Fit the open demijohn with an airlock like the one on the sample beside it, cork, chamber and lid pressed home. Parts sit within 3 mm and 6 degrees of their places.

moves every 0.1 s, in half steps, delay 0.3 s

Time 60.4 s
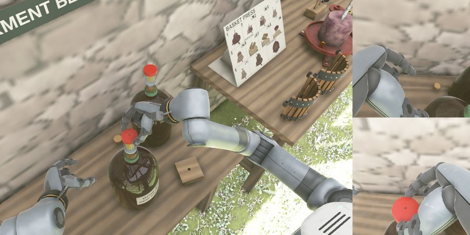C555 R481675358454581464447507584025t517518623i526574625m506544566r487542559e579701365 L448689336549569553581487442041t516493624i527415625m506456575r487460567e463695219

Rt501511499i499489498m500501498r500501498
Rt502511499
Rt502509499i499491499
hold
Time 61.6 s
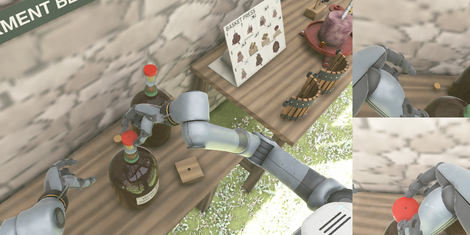C555 R481676358454581464447507584022t516520623i526573625m506544565r487542558e580702364 L448689336549569553581487442041t516493624i527415625m506456575r487460567e463695219

Rt509551475i496451472
Rt511553473i496449470
Rt511551474i496448469
R498510503t511548476
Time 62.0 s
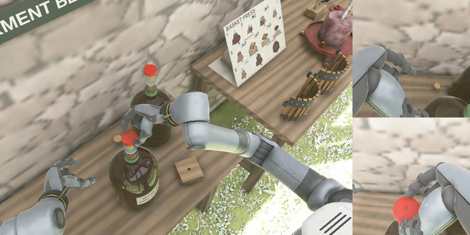C555 R481676357454581464447507584022t514521623i526573625m506545564r486543557e580702364 L448689336549569553581487442041t516493624i527415625m506456575r487460567e463695219

R498514503
R498518506
R497524505
R497526505
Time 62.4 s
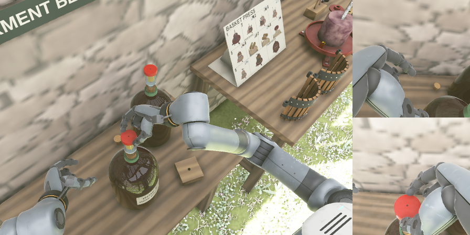C555 R481677357454581464446507584020t515525622i526577624m506545563r486543557e580702364 L448689336549569553581487442041t516493624i527415625m506456575r487460567e463695219

R497528505t508547475i495445472
R496522507
R493514507
R494508506
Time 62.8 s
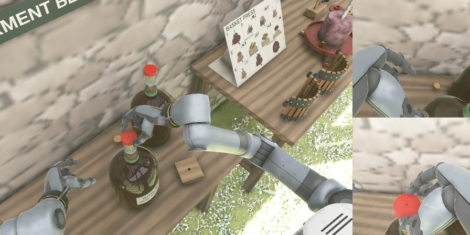C555 R482677357453581464446506584019t516526622i526578623m506545563r486543557e580703364 L448688336549569553581487442041t516493624i527415625m506456575r487460567e463695219

R495504504
hold
R497506505
hold
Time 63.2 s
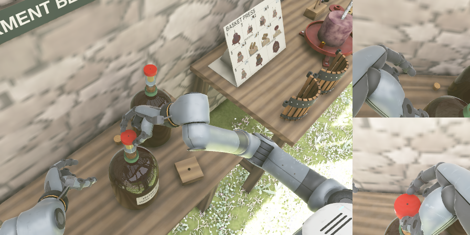C555 R481677357454581464446507584019t514527622i526579624m506545563r486543557e580703364 L448689336549569553581487442041t516493624i527415625m506456575r487460567e463695219

hold
R499506502
R500506500
R501506498
R500506496
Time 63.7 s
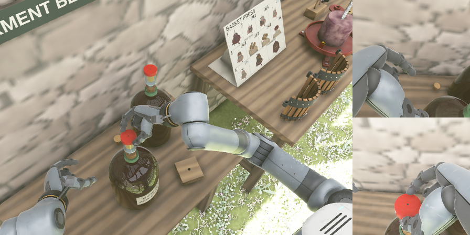C555 R481677357454581464447507584019t514527622i526579624m506545563r486543557e580702364 L448689336549569553581487442041t516493624i527415625m506456575r487460567e463695219

hold
hold
Rt512544477i495442471
hold
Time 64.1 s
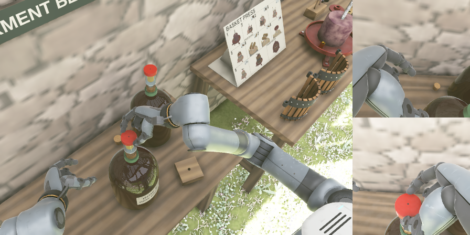C555 R482677356454581464447507584018t513528621i527580624m506545563r486543557e580703364 L448689336549569553581487442041t516493624i527415625m506456575r487460567e463695219

R499506502t509534485i496453482
R499502502t503512497i499482498
R499498502t499499500i500501500
hold
R500498500t500500499i500503499
Rt500499500i500502500
R502494501t501494500i501505500m500499502r500499501
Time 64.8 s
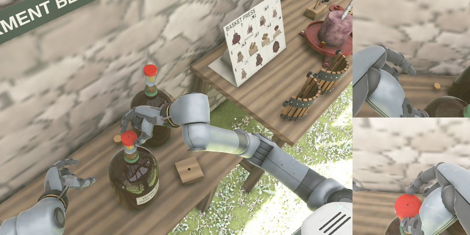C555 R482677356454581464447507584020t513526622i527580624m506545563r486543557e579702364 L448689336549569553581487442041t516493624i527415625m506456575r487460567e463695219

R506486506t503480501i501510501m500499505r500499505
R512480510t504480501i501510501m500500506
R521474519t503486501i501505501m500500506r500499505
R526468529i500500501m500500506r500499505
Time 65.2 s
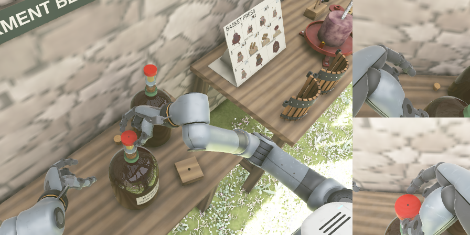C555 R482676356454581464447507584025t512523622i527584624m506545564r486543557e579702364 L448689336549569553581487442041t516493624i527415625m506456575r487460567e463695219

R533468545i500497500m500499505r500499504
R539472561499500497500i500496500r500499503e525484521
R544480576i500496500e534486525
R547490585498500499500
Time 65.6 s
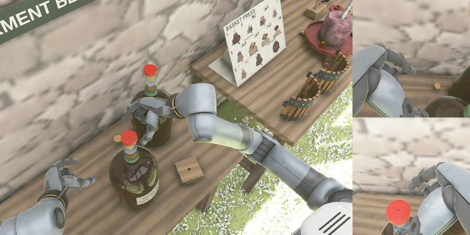C555 R486670361454581464447507584048t516504623i528593625m506544572r487541563e580699366 L448689336549569553581487442041t516493624i527415625m506456575r487460567e463695219

R547498590
R544500586498500499500
R538500574
R531500558498500499500
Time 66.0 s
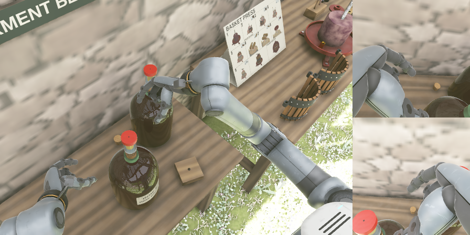C555 R495666377455582464447508584046t516504623i527588625m506543575r487540566e587697371 L448689336549569553581487442041t516493624i527415625m506456575r487460567e463695219

R522500540
R514500526
hold
R501500503
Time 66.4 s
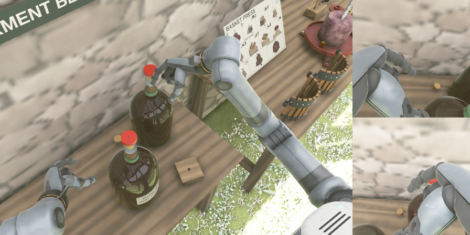C555 R503666393456581462446510584045t516504623i527588625m506543575r487540566e593696374 L448689336549569553581487442041t516493624i527415625m506456575r487460567e463695219

R500500500
hold
hold
hold
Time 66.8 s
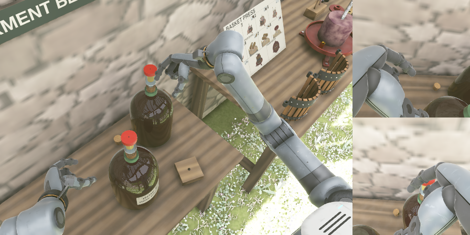C555 R505666397456581462447510584045t516504623i527588625m506543575r487540566e594695374 L448689336549569553581487442041t516493624i527415625m506456575r487460567e463695219

hold
hold
hold
hold
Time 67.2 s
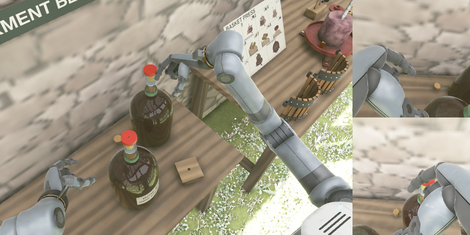C555 R505666397456581462447510584045t516504623i527588625m506543575r487540566e594695374 L448689336549569553581487442041t516493624i527415625m506456575r487460567e463695219

hold
hold
hold
hold
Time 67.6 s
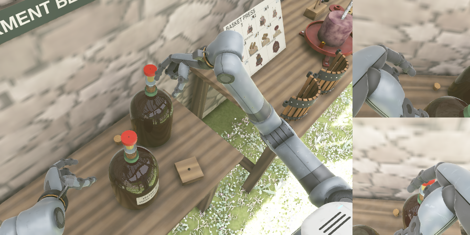C555 R505666397456581462447510584045t516504623i527588625m506543575r487540566e594695374 L448689336549569553581487442041t516493624i527415625m506456575r487460567e463695219

done
